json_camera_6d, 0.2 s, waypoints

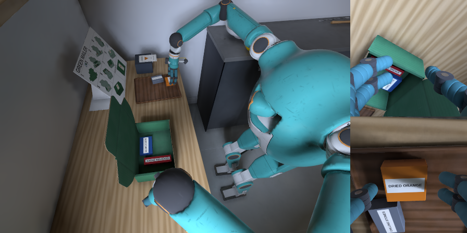R -26 -238 1009, -13 62 77, 22 78 -59, 75, tips 0 -48 146, 12 45 147, -12 45 147. L -41 219 499, -17 39 91, -78 51 -36, 40, tips 0 29 146, 12 -28 147, -12 -28 147. Base. Camera 1508, 0 -60 -80
{"right": {"position": [-0.026, -0.238, 1.009], "rotation": [0.965, -0.092, 0.244, 0.223, 0.775, -0.591], "gripper": 0.075, "thumb": [0.000, -0.048, 0.146], "index": [0.012, 0.045, 0.147], "middle": [-0.012, 0.045, 0.147]}, "left": {"position": [-0.041, 0.219, 0.499], "rotation": [0.601, 0.768, -0.220, -0.782, 0.509, -0.360], "gripper": 0.040, "thumb": [0.000, 0.029, 0.146], "index": [0.012, -0.028, 0.147], "middle": [-0.012, -0.028, 0.147]}, "base": [0.000, 0.000, 0.000]}

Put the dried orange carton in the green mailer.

{"right": {"position": [-0.026, -0.231, 1.026], "rotation": [0.964, -0.097, 0.248, 0.230, 0.775, -0.589], "gripper": 0.075, "thumb": [0.000, -0.047, 0.146], "index": [0.012, 0.045, 0.147], "middle": [-0.012, 0.045, 0.147]}, "left": {"position": [-0.041, 0.218, 0.499], "rotation": [0.607, 0.765, -0.217, -0.778, 0.514, -0.362], "gripper": 0.040, "thumb": [0.000, 0.029, 0.146], "index": [0.012, -0.028, 0.147], "middle": [-0.012, -0.028, 0.147]}, "base": [-0.001, 0.000, 0.000]}
